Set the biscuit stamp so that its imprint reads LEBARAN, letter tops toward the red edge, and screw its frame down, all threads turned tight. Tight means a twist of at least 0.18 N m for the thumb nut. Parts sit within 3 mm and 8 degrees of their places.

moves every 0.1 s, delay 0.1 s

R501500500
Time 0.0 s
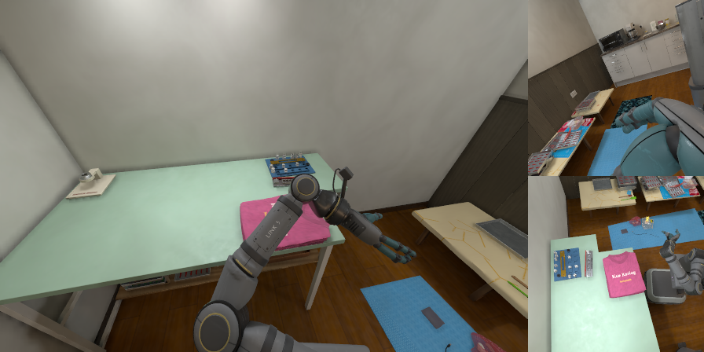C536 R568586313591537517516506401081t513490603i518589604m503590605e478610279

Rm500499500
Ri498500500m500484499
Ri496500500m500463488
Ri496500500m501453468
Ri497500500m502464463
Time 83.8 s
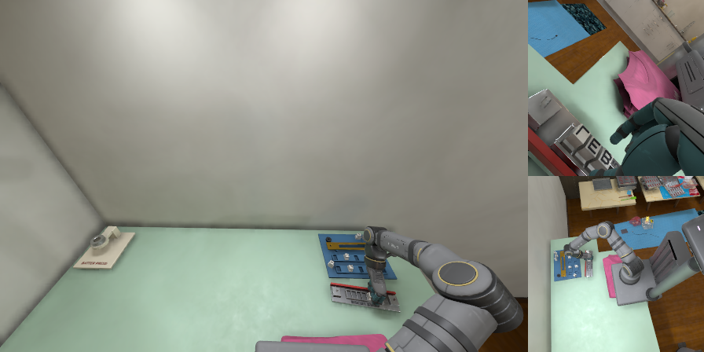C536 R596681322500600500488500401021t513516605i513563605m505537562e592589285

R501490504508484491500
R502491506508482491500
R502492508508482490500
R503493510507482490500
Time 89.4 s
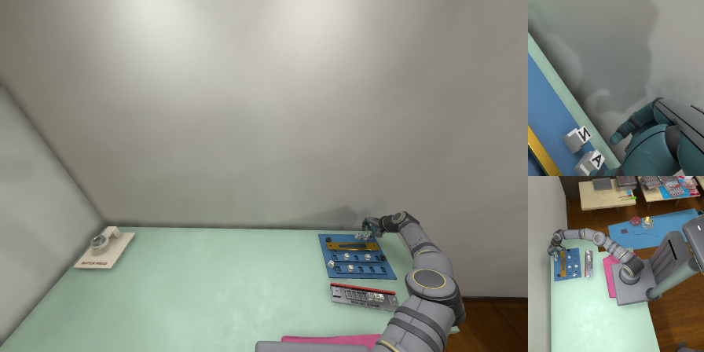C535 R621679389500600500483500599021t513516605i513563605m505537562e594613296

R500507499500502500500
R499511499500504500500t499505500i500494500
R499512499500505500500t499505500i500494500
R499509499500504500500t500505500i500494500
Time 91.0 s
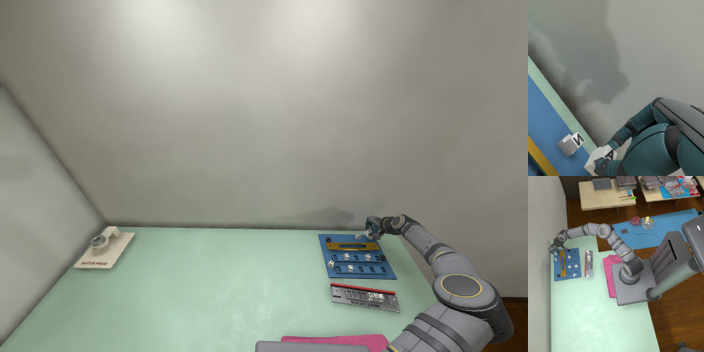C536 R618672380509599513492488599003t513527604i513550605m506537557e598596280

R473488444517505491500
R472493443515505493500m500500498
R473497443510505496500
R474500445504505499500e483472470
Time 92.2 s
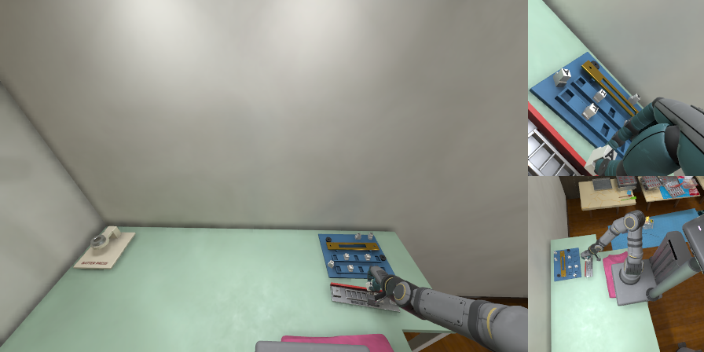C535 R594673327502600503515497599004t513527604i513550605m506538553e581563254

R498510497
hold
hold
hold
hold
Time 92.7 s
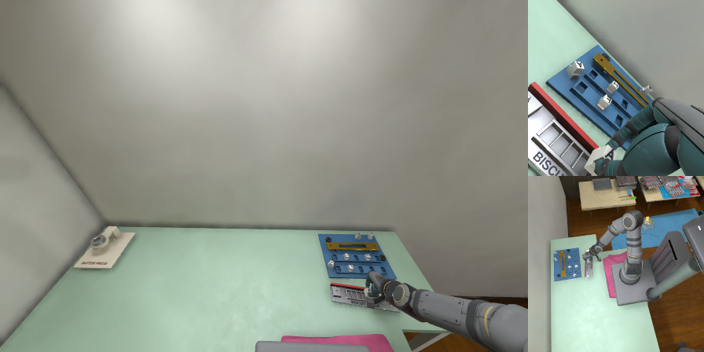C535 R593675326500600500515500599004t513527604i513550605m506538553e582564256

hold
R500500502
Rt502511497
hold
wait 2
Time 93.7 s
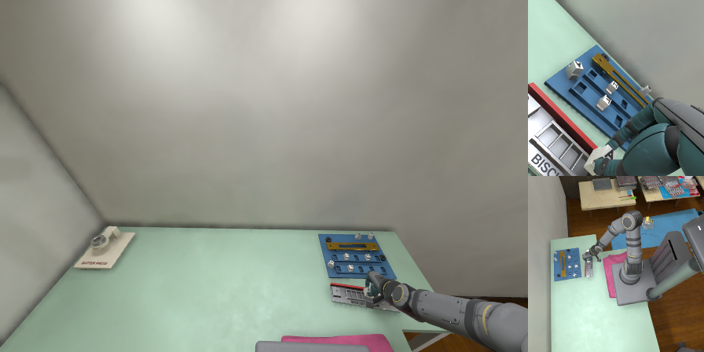C535 R593676326501600502517498599004t513527604i513550605m506538553e583565257

R500505501500501500500
R500506500
R500506500
R500506501
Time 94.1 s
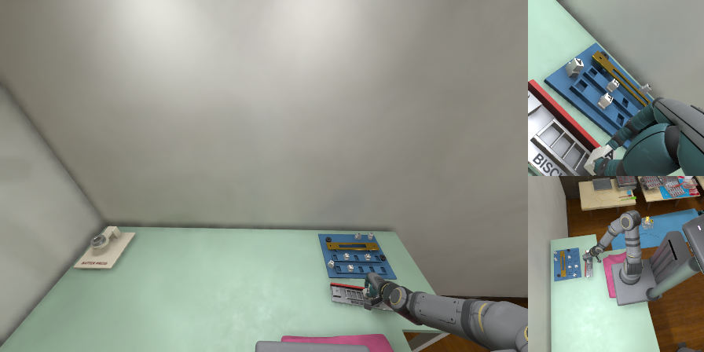C535 R593678326501600503518497598004t513527604i513550605m506538553e583565258

R500505501
R500505501
R500505500
R500506500
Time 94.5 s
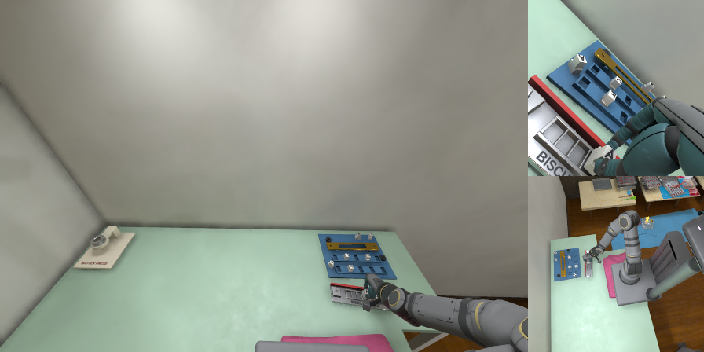C535 R593681326501600503518497598004t513527604i513550605m506538553e585567260

R500505500
R500504501
R500504501
hold
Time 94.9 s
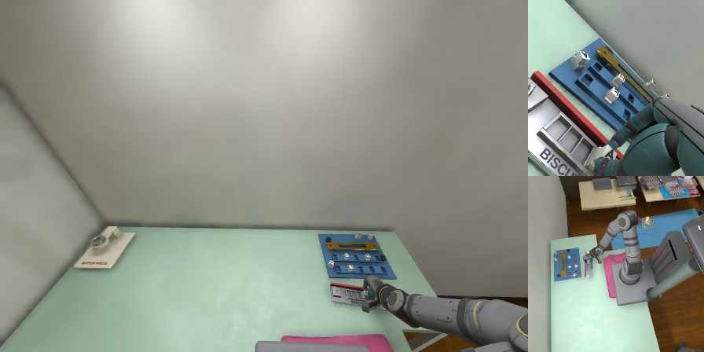C535 R593682326501600503518497598004t513527604i513550605m506538553e586568261

R500502501
hold
hold
hold
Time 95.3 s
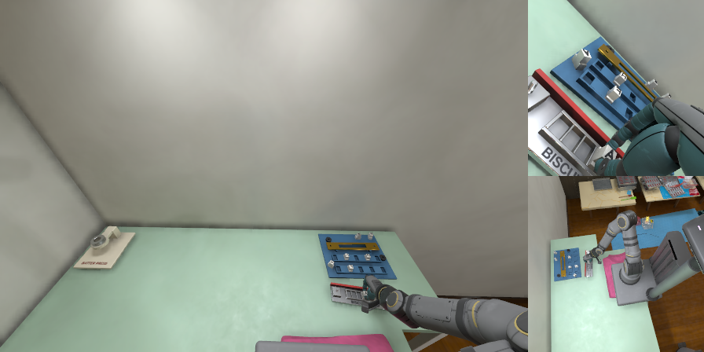C535 R593683326501600503518497598004t513527604i513550605m506538553e587568261

Rt501507498i501493498
Rt500501500i500499500
Rt500499500i500501500
Rt500499500i500501500
Rt500498500i500502500
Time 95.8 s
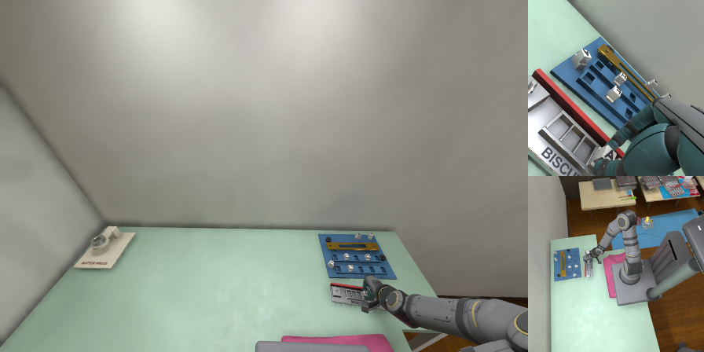C535 R593683326501600503518497598006t513525605i513551606m506538553e587568262

Rt501498500i500503500
Rt500493500i499508500m500499502
Rt500491500i500510500m500500504
Rt499493500m500500505
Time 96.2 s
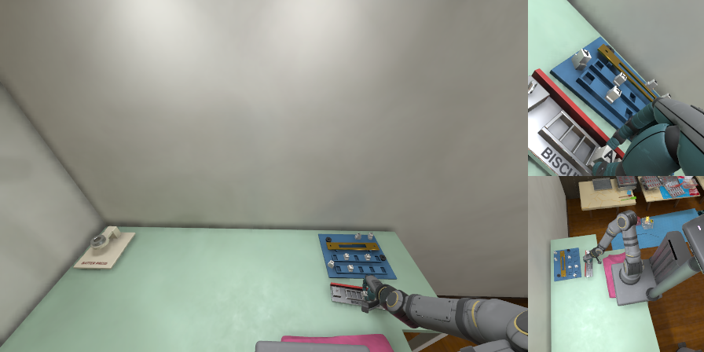C535 R593683326501600503518497598013t513521605i513556606m506537554e587568261

Ri500504500m500500505
Rm500500505
Rm500499504
Rm500499503
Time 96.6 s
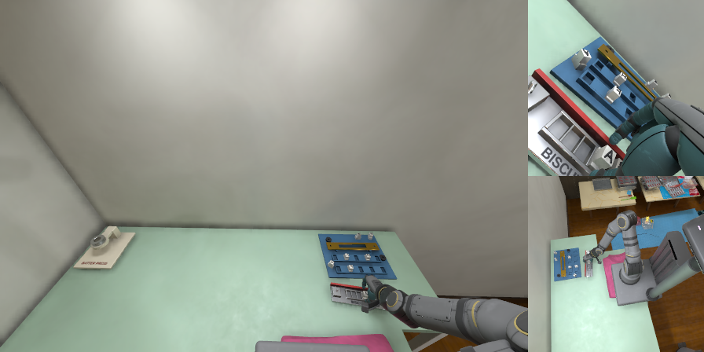C535 R593683326501600503518497598021t513516605i513562606m506537560e587568261

hold
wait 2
R500496500501500500500
R500487500
R501479505504499497500
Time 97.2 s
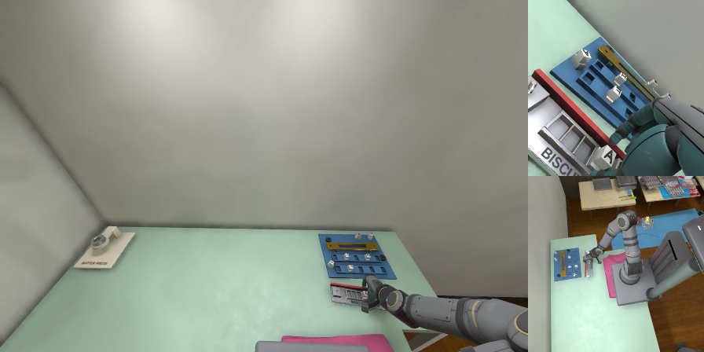C535 R593682326501600503518497598021t513516605i513562606m506536562e586567260

R504476516508498494500
R508478530513497490500
R513482542516497489500
R515487549517497489500
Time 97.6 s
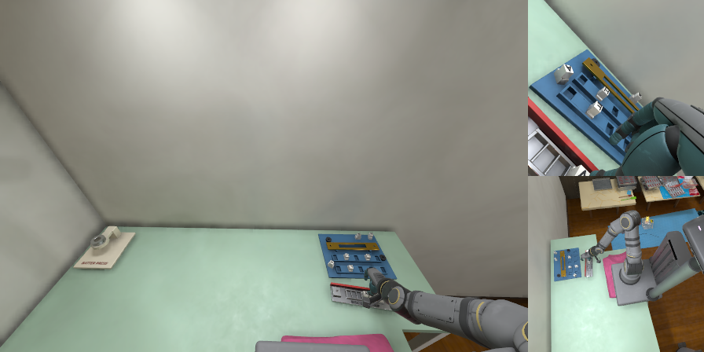C535 R595675332508599512515487598021t513516605i513562606m506536562e583565259

R516491551517497490500e520521518
R516494552515497491500e521525519
R517497553511497493500e519526522
R517500554505497496500e515525526
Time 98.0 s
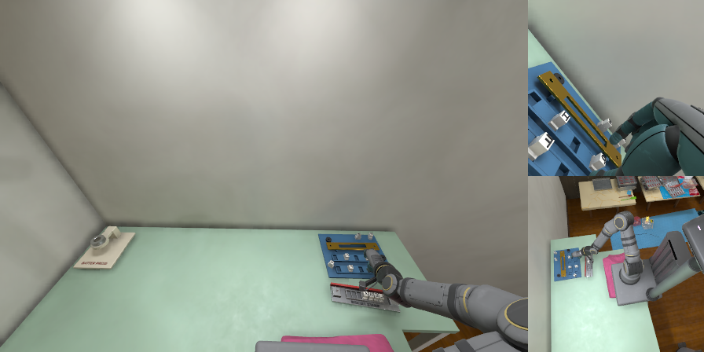C535 R602670353520592535507463593021t513516605i513562606m506536562e591574268

R518503555498497500500
R518506555492497504500
R517508554487497507500
R516509551484497509500
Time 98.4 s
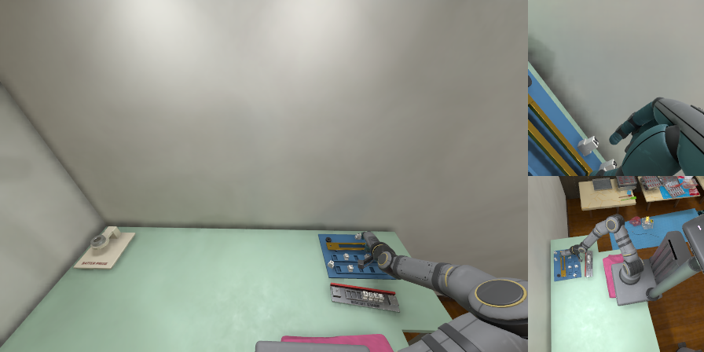C535 R608672374518593532504467594021t513516605i513562606m506536562e594583280

R515510544482497509500
R512512535482497509500
R508514522482497509500
R504514511485498507500
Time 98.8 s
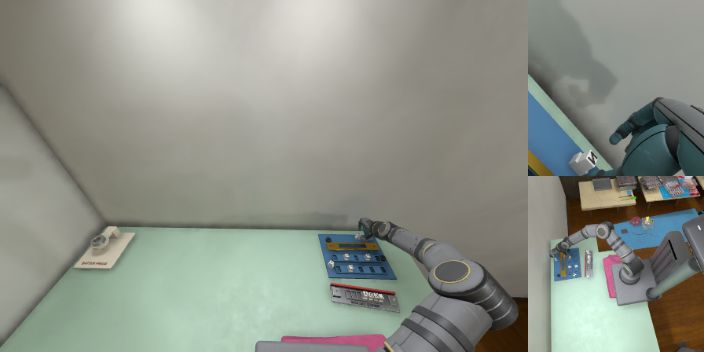C535 R613677389505599511502489599021t513516605i513562606m506536562e592596294

R502508503491499504500
R500503501
hold
hold
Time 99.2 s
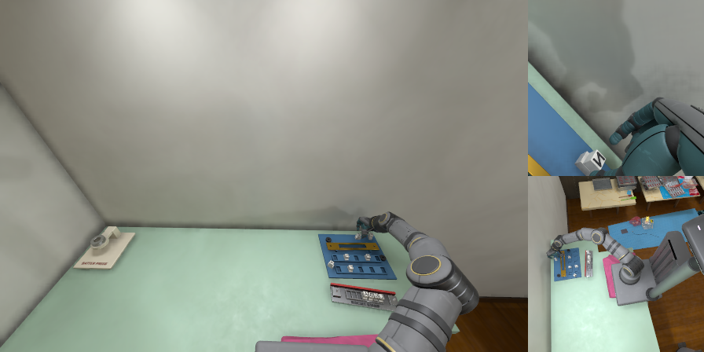C536 R613681388500600500500500600021t513516605i513562606m506536562e591602295

hold
hold
R500499499
hold
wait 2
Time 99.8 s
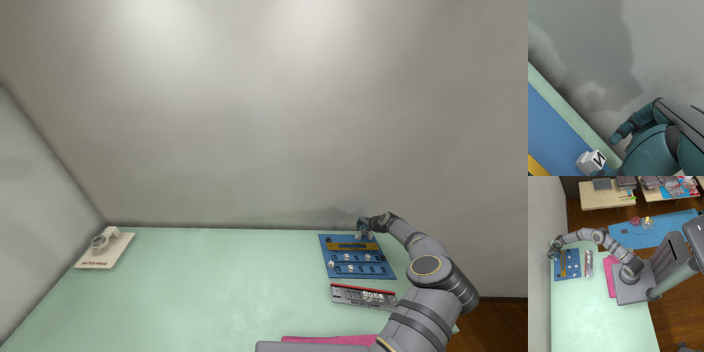C536 R613681388500600500500500600021t513516605i513562606m506536562e591601295

R500505500t500505500i500494500
R500510499t500506500
R500512499t500506500i500493500
R501510500t500505500i500493500
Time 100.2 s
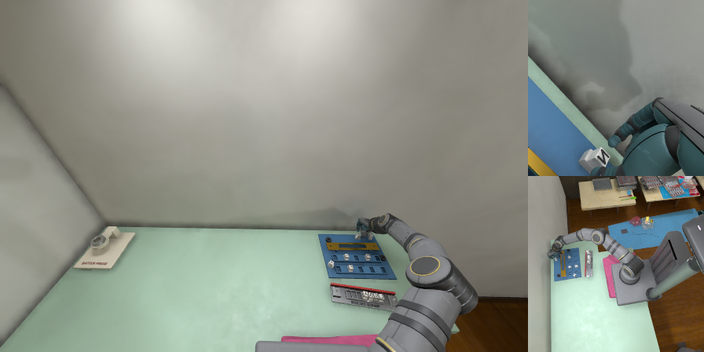C535 R614682389500600500501500600013t513521605i513556606m506536562e592601297

R500507500t500505500i500493500
R500503500t500505500i500493500
Rt500505500i501493500
Rt500505500i501493500
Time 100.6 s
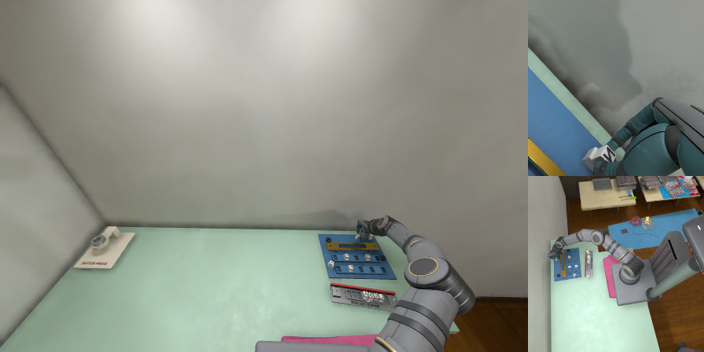C536 R613686388500600500500500600005t513525605i513550606m506536562e591604296

Rt500504499i501494498
R500498500t501508497i502491496m500500498
R500490500t501513496i502489495m500500497
R500480500500499500500
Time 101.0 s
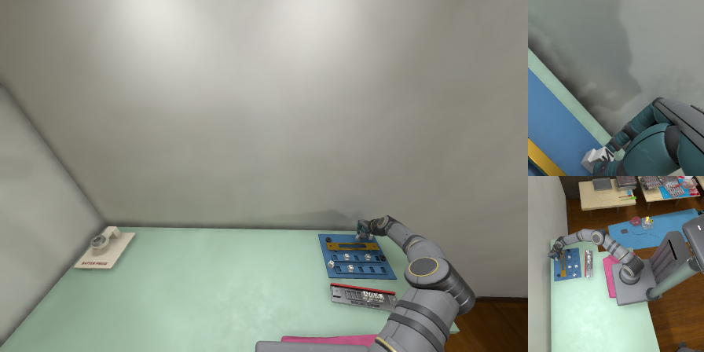C535 R614683389500600500501500600004t513525605i514547606m506536560e592602297

R498473497503495499500m500500497
R496472493506489497500t502511497m500500497
R493475486509485494500
R489479479510483493500m500500497
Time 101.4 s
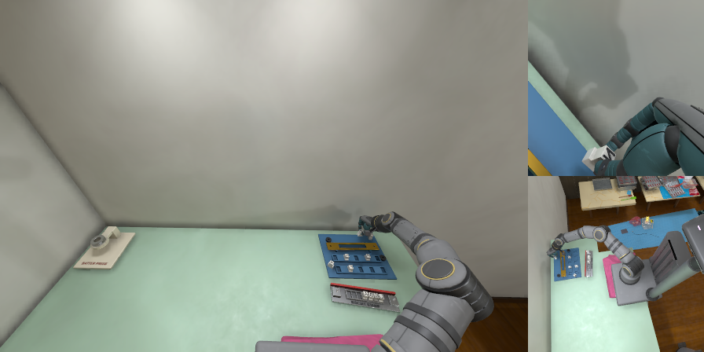C536 R612675385504600507489494599003t513526605i514548606m506536557e594597289

R485484473509483492500
R484488471509483492500
R483491470508483492500t501511496m500500498
R483493469508482491500
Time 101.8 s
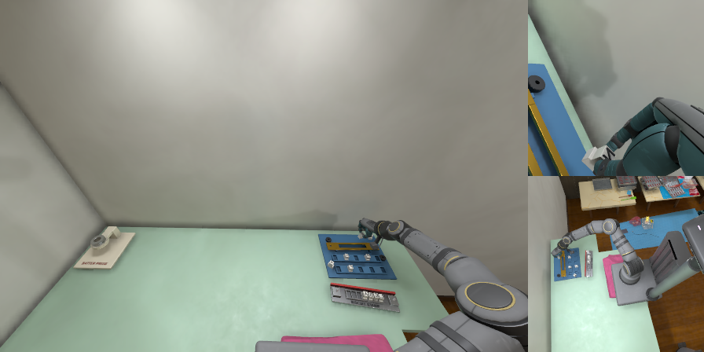C535 R608669378511598518470486594003t513526605i514548606m506536555e598592279

R483494468508482490500
R483496468508483490500m500501499
R482497467506483490500
R481498467504482490500
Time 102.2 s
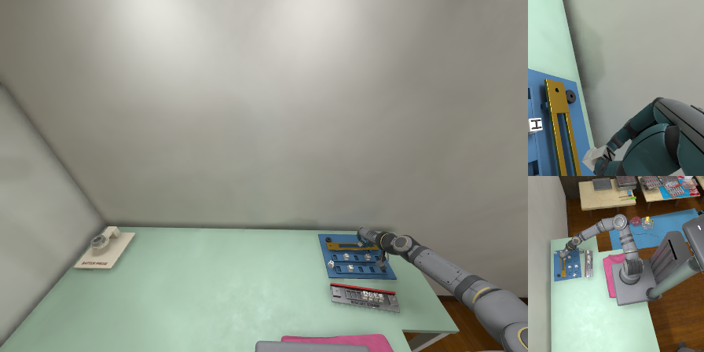C535 R601666365519593533445482581004t513526604i514548606m506537553e603592260

R481500466499482492500
R481501466495481494500
R482502467491482497500
R483504469488483499500
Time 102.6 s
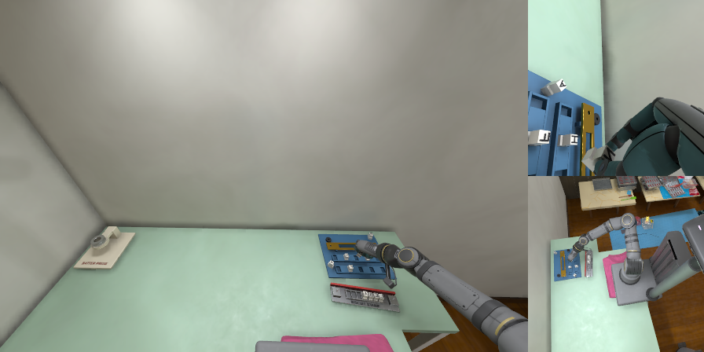C535 R593666353519592534426491566004t513526604i514548606m506537553e602592250

R484505471486483500500
R484505472486483501500
R485505472486483502500
R485505472487483503500
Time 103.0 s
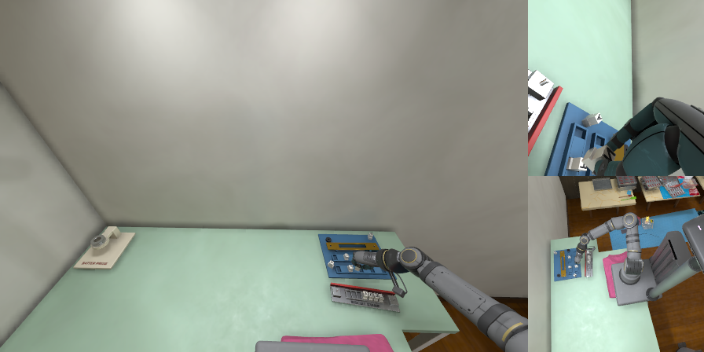C535 R588668342513596523414499551004t513526604i514548606m506537553e602591249

R486505474487483503500
R487506476488483504500
R488507480488483504500
R490508483489483504500
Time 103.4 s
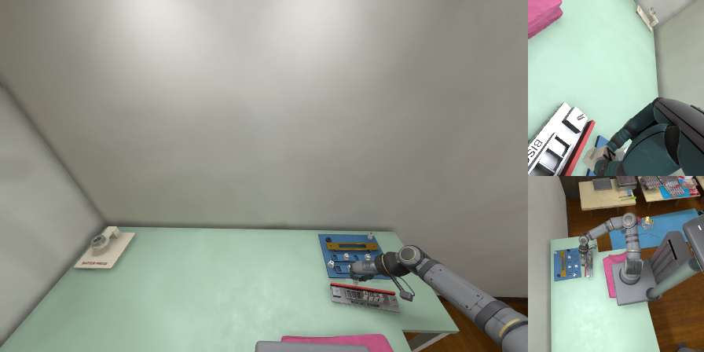C535 R582671331504600508404502528004t513526604i514548606m506537553e602592251

R493512489491487503500t502511497
R496514494494492502500
R498511498
hold
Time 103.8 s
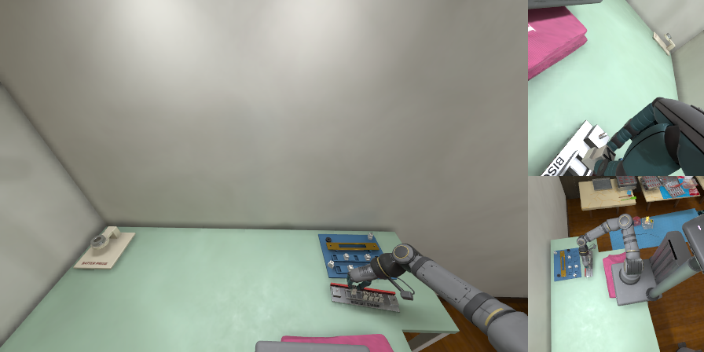C535 R580675328501600500401501516004t513526604i514548606m506537553e604595256

R500501500
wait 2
R500501501501501501500
R499503501503502501500
R499505501503503501500
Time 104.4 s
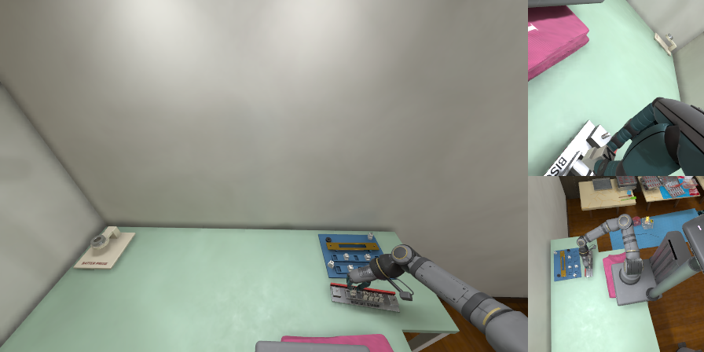C535 R580676328500600500401500516004t513526604i514548606m506537553e604595255

R499505501e502507495
R499506501e502507498
R499506501501500500500
R500506501
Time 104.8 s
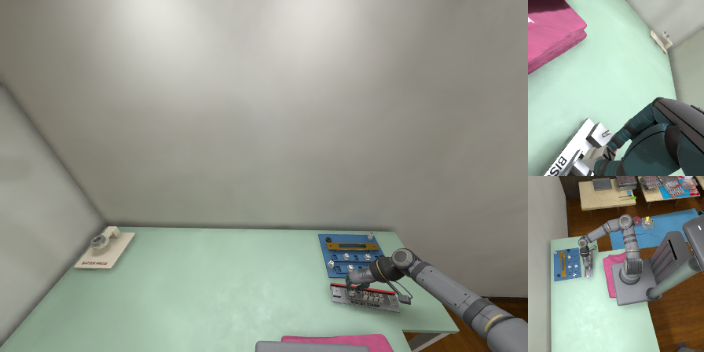C535 R579678328499600503402499519004t513526604i514548606m506537553e604597254

R500505500
R500506500
R500506501
R500506501
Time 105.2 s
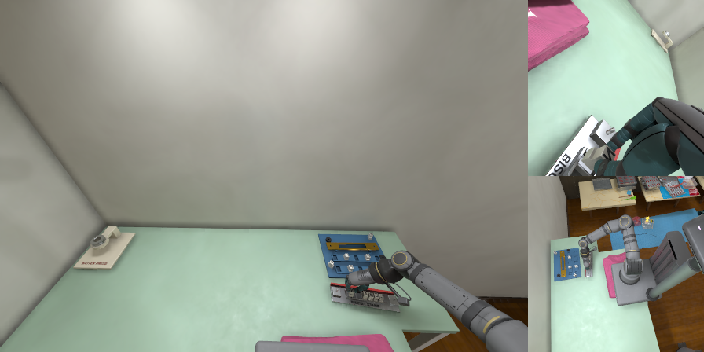C535 R579680328499600504402499519004t513526604i514548606m506537553e605599255

R500505501
R500505500
R500505500
R500500500
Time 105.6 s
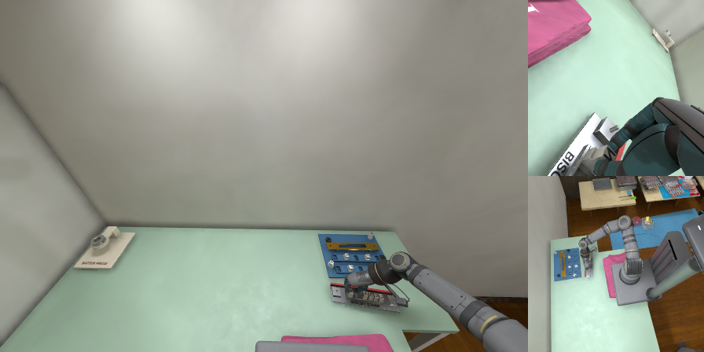C535 R579682328500600504402499518004t513526604i514547606m506537553e605599255

hold
hold
hold
hold
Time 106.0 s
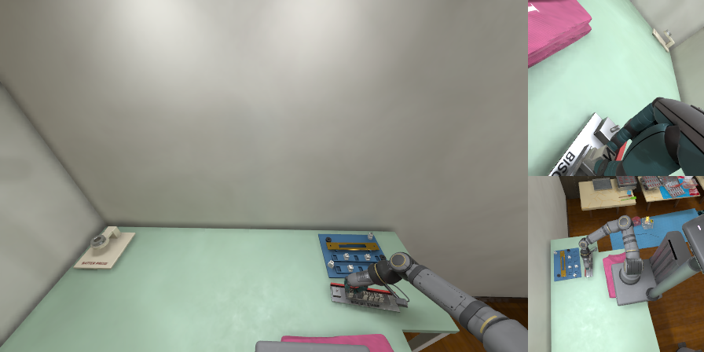C535 R579682328500600504402499518004t513526604i514548606m506537553e605599255

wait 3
R500502500
R500504500
R500505501
R500503501
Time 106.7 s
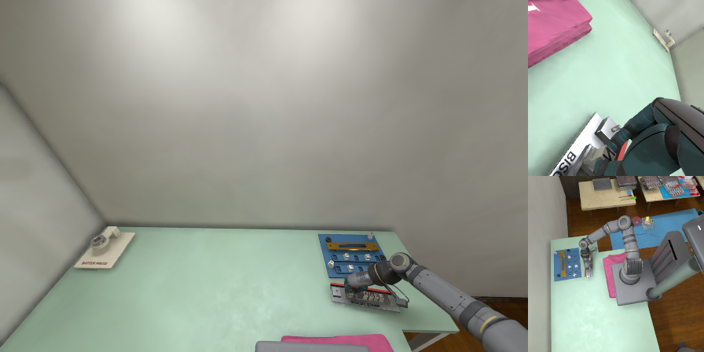C535 R579683328500600504402499518004t513526604i514548606m506537553e605600255

hold
hold
Rt502507498i501493498
Rt500502500i500498500
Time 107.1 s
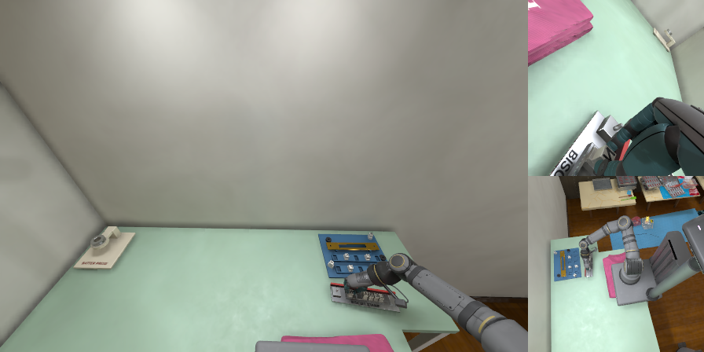C535 R579683328500600504402499518004t513526604i514548606m506537553e605600255

Rt500499500i500501500
Rt500498500
Rt500498499i500502499
Rt500498500i500502500
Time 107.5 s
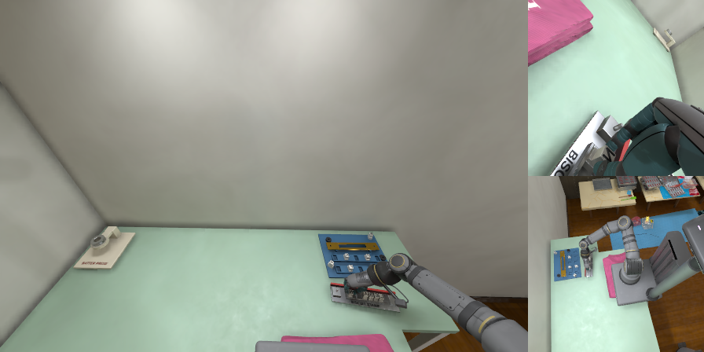C535 R579683328500600504402499518007t513524604i514549606m506537553e605600255

Rt500494500i499510500m500500502
Rt500490501i499513500m500498503
Rt500493500m500499506
Rt500497500
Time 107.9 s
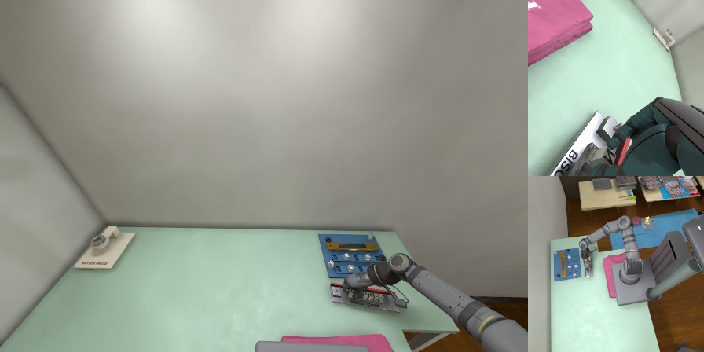C535 R579683328500600504402499518018t513517605i513560606m506536555e605600255

Rm499500505
Rm499500504
hold
hold
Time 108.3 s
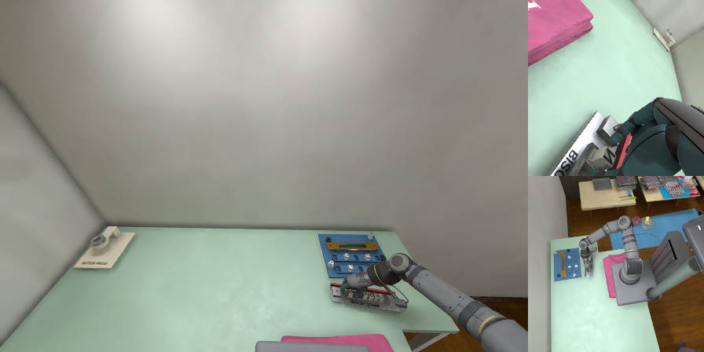C535 R579683328500600504402499518021t513516604i513563606m505536562e605600255

R500497500i500499500
R500488500501501499500
R501480502502504499500
R505478508506510497500
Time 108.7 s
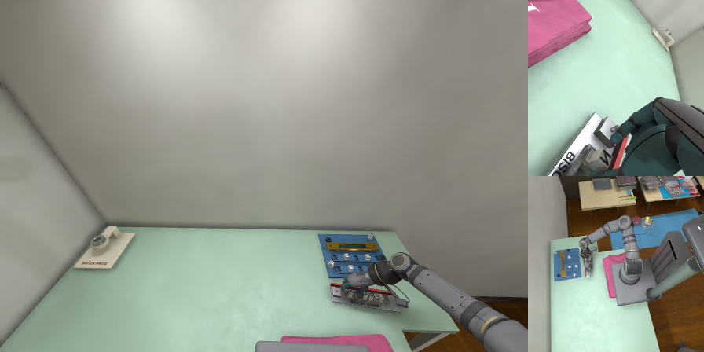C535 R579680328501600505402500520021t513516604i513563606m505536562e604597254

R511481514509515496500
R516486520511518496500
R519489525511518496500
R521492528512518497500
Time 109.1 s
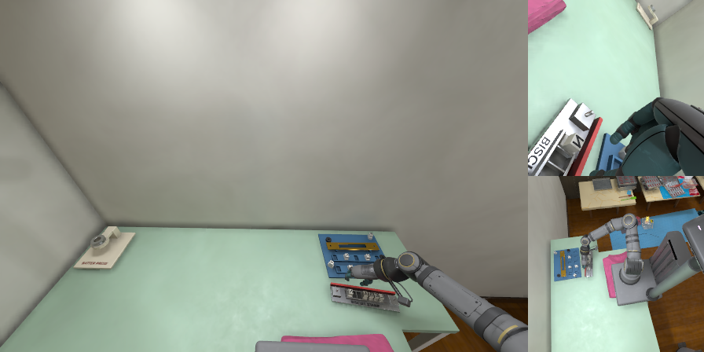C535 R585674335508598516409501540021t513516604i513563606m505536562e603594249

R522493530512517497500
R523494530513517497500
R523494530513517498500
R523495530514518499500
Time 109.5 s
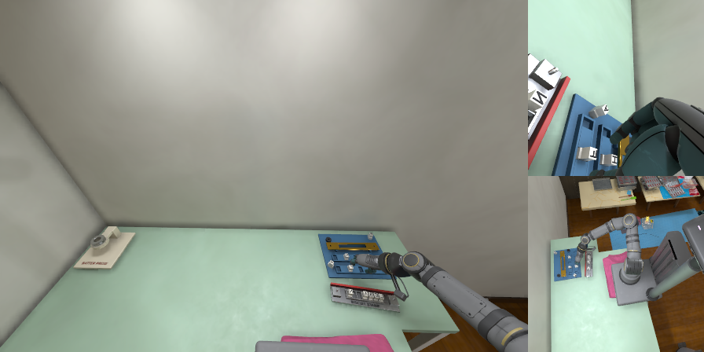C535 R594671346516594529420496560021t513516604i513563606m505536562e603594249

R523496530514518499500
R524498531513518500500
R525499532511518502500
R526501534508518505500
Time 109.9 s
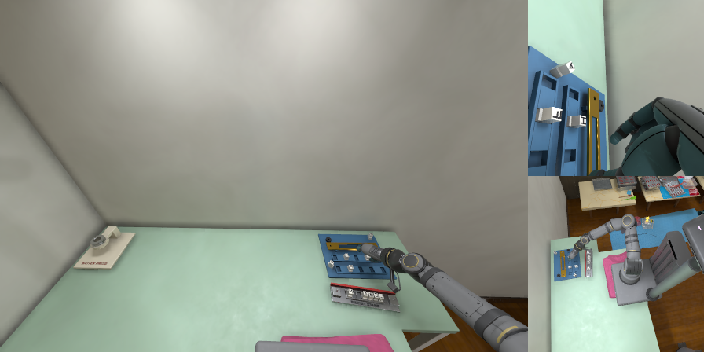C535 R603670358524589539436484575021t513516604i513563606m505536562e604597252

R526502535504518507500
R526503535499518509500
R525504534496517511500
R524504533494517512500
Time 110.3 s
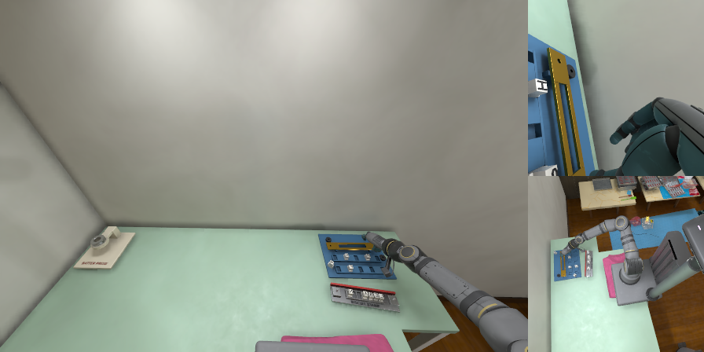C535 R613671371522591535457477587021t513516604i513563606m505536562e604599264

R523505532493517512500
R523505531492517511500
R523505530492517510500
R521505528492517510500
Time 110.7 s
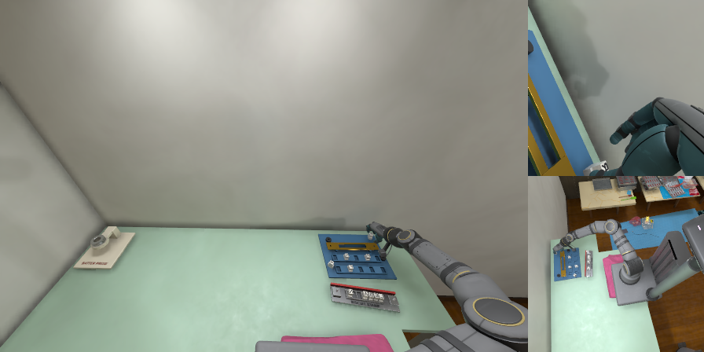C535 R622673382514597521481481596021t513516604i513563606m505536562e601599280

R518507525492518509500
R515509520491518509500
R511510515491518508500
R506510509491518507500
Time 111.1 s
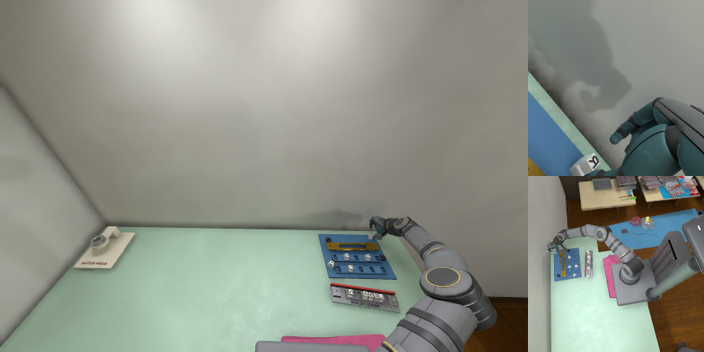C535 R628677389505600508505492600021t513516604i513563606m505536562e594603295

R502509505491516506500
R501505502494510504500
hold
hold
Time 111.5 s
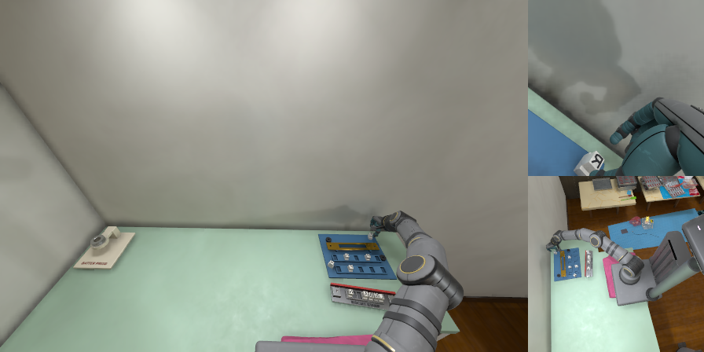C536 R628681389499600500519500598021t513516604i513563606m505536562e589607298

R500500499
hold
Rt500501500i500498500
R500504500500501500500t500505500i500494500
R500510500500502500500i500494500
R499513499500502500500t500505500i500494500
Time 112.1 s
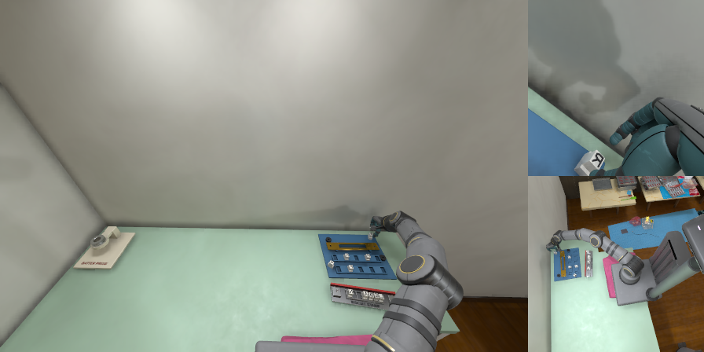C535 R629680390499600500521500598017t513518604i513560606m505536562e590606301

R500512499500502499500t500504500i500494500
R500508500500502499500t500504500i500494500
Rt500504500i501493500
Rt500504500i501493500
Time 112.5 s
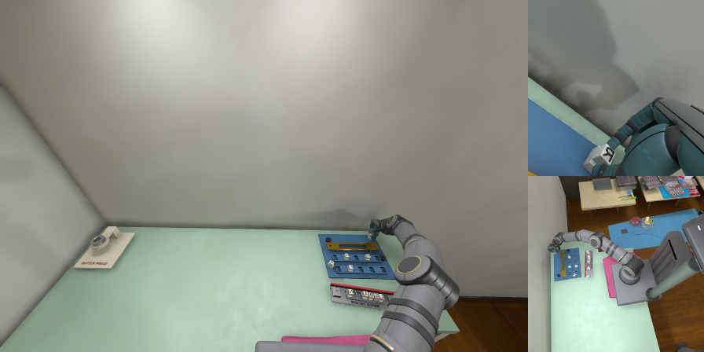C535 R629684390500600500523500597009t513523605i513553606m505536562e589607301

Rt500504500i501493500
Rt500501500i500497499
Rt500505498i501494497m500500499
R499493499t500510497i501490496m500500498
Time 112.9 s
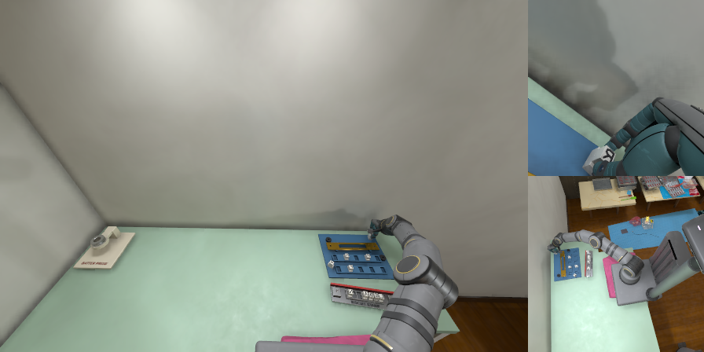C535 R629684390500600500524500597006t513524605i513549606m505536562e589607301

R499484499t501512496i502489496m500500497
R499474497504500498500
R497470494508500496500t501512497m501500497
R493470485512499493500t501511497
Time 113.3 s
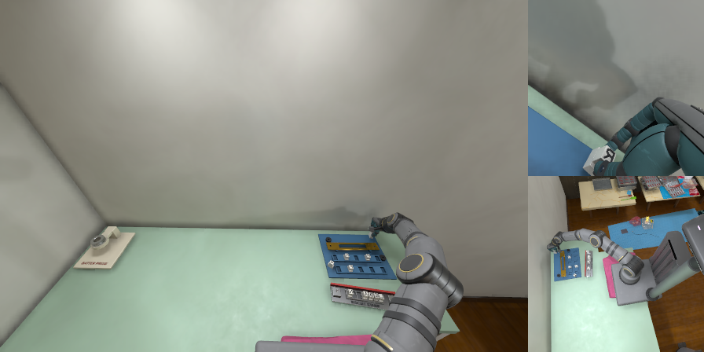C536 R627680388502600503523497597004t513525604i514548606m505536559e590600296

R487474474514499490500m500500497
R483480465516499489500
R480486460516499489500
R479491461516499490500m500500498e500473465
